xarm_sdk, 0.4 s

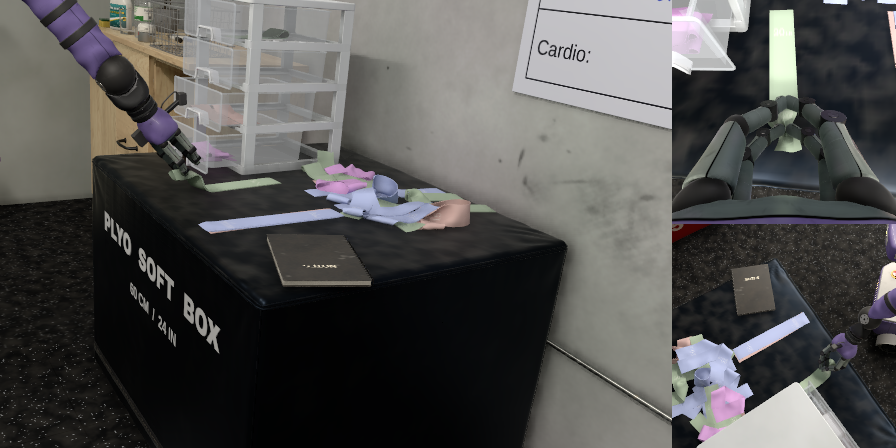R 283 614 664, 41 50 -77, 77 -63 0, 0, tips 18 -2 147, 18 7 148, -18 9 146, -18 -6 146. Camera 838 -770 1068, -15 93 -33, 98 19 10
arm.set_servo_cartesian([282.7, 614.4, 663.9, 180.0, -39.8, 50.7])
arm.set_gripper_position(0)
arm.move_thumb(18.4, -2.0, 146.5)
arm.move_index(18.4, 6.7, 147.9)
arm.move_middle(-18.4, 9.2, 145.7)
arm.move_ring(-18.4, -6.3, 145.6)

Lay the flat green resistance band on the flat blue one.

arm.set_servo_cartesian([321.4, 660.7, 736.4, 180.1, -41.6, 50.5])
arm.move_thumb(18.4, 31.7, 121.0)
arm.move_index(18.4, -41.1, 106.3)
arm.move_middle(-18.4, -34.6, 111.8)
arm.move_ring(-18.4, 37.3, 110.2)
